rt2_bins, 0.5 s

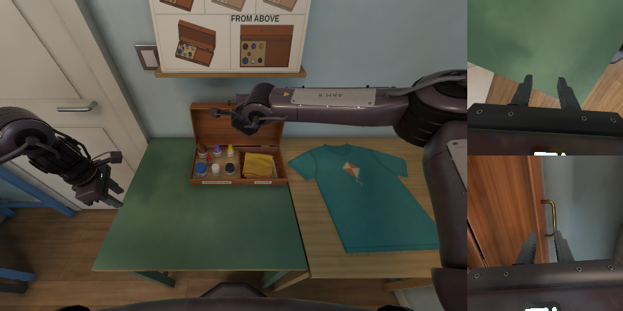R 702 -26 1065, 91 3 -40, 41 -1 91, 28. L 397 357 944, 5 -13 -99, -94 -35 0, 40. Base. Head 0 48. Camera 134 2 1431, 67 0 -75, 0 -100 0

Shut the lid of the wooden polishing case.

0 151 134 134 126 111 125 190 128 128 128 128 128 128 163 128 128 128 128 128
